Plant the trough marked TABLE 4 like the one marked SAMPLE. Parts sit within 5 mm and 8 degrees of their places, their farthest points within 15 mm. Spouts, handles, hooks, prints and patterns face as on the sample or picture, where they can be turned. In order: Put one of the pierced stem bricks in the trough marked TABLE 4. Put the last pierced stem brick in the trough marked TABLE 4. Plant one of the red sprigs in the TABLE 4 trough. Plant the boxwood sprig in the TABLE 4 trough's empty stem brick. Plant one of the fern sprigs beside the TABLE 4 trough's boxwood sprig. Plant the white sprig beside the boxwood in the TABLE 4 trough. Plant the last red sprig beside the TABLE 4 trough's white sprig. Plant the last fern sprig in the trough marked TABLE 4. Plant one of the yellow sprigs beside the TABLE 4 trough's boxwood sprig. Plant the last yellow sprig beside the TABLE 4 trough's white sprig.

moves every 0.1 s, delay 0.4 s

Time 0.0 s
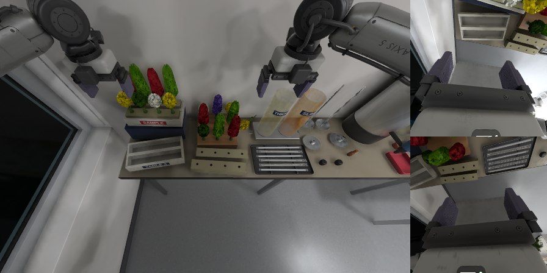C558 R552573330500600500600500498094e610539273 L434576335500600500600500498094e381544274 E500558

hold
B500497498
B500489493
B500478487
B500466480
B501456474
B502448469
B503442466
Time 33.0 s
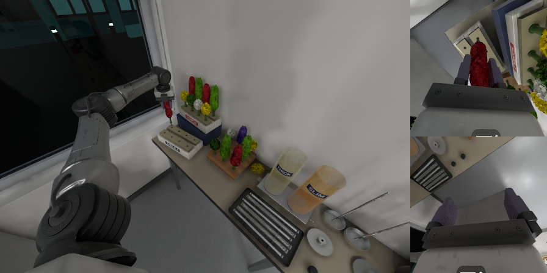C545 R608578221500600500539500408094e580543145 L450620431499600508599500512031e408577358 E566545

L500506500
L500507500
L500510500
L500512499
L500514499
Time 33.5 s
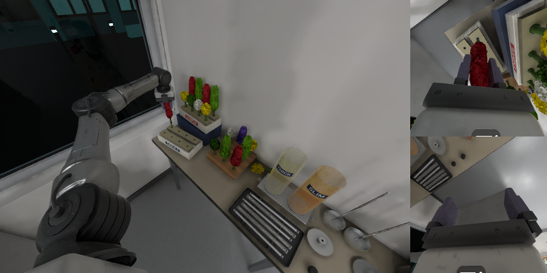C545 R608578221500600500539500408094e580543145 L450621431499600508599500512031e408577358 E566545

L499515498
L499514497500500500500
hold
hold
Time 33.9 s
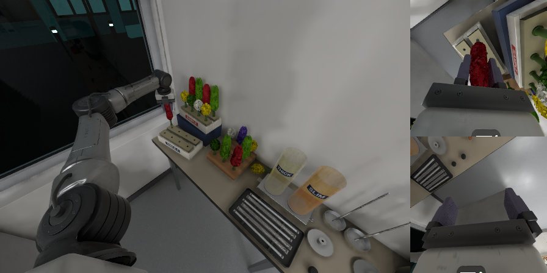C544 R608578221500600500539500408094e580543145 L450624431499600509599500512031e408577358 E566545

hold
L498512498
L498517497
L499519497
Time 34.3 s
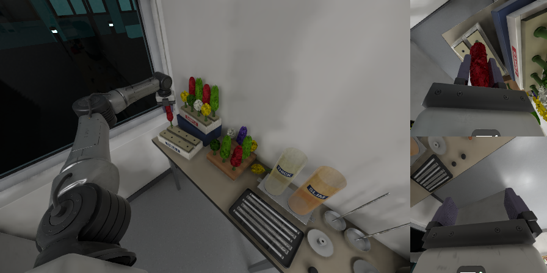C544 R608578221500600500539500408094e580543145 L451626431499600509599499512031e408577357 E566545

L499518497
L499514497
hold
hold
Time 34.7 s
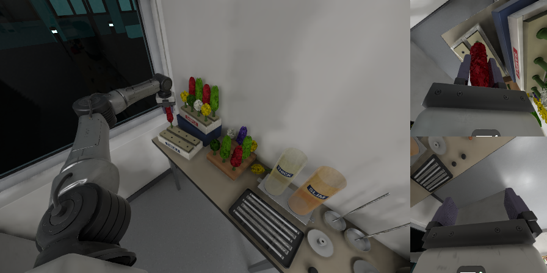C544 R608578221500600500539500408094e580543145 L451629431499600509599500512031e408577357 E566545

L499504497499500500516
L499500497
L499499498
hold
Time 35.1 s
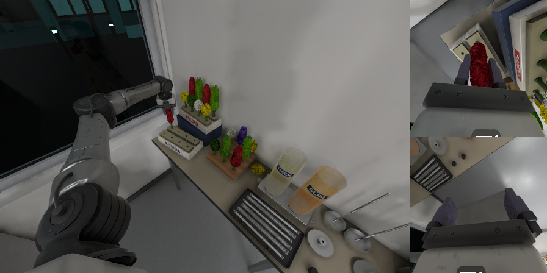C544 R608578221500600500539500408094e580543145 L451630431499600509599499512031e408577357 E566545

hold
hold
hold
L500500500
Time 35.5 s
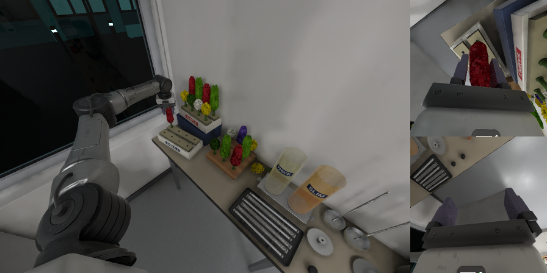C545 R608577221500600500539500408094e580543145 L450630431499600508599500512044e408577358 E566545

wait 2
L500491500
L500481500
L500470500e500502499
L500465500
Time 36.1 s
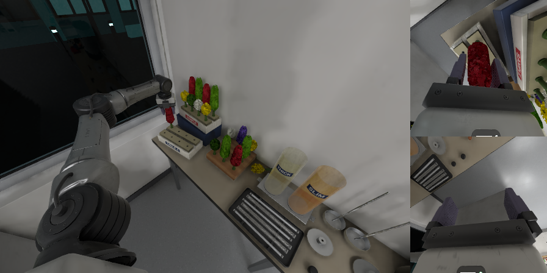C545 R608578221500600500539500408094e580543145 L450630431499600508599500512047e408577358 E566545

L501469499500499500500
L503479497500498501512
L509488491500496500500
L517493483499493500500
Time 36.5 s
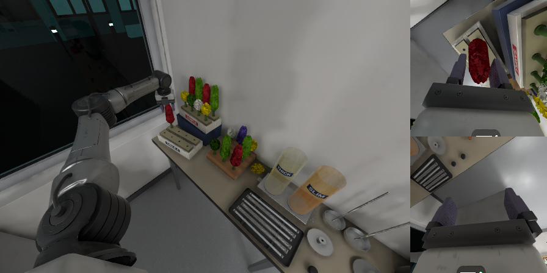C545 R608578221500600500539500408094e580543145 L450623431499600509599500512047e408577358 E566545

L527497473499489500500
L535499467499486499500
L540504464498484498500
L541508465498484499500
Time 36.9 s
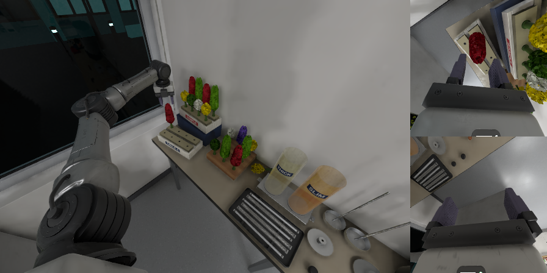C544 R608577221500600500539500408094e580543145 L452612429499600509599500515047e408577358 E566545

L542512466498484499500
L542514468498485499500
L542516469498485499500
L543517470499484499500
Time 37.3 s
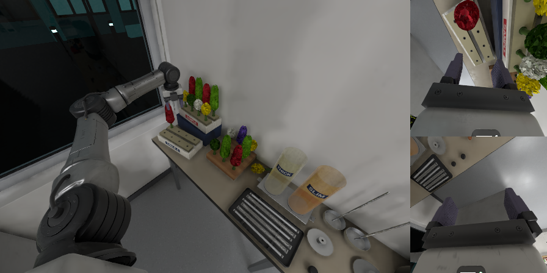C545 R608577221500600500539500408094e580543145 L465612416499600507594499534059e407577357 E566545

L544518471498484498500
L544518472498484498500
L544518473498484499500
Re500500500 L543518473499484499500e532494509
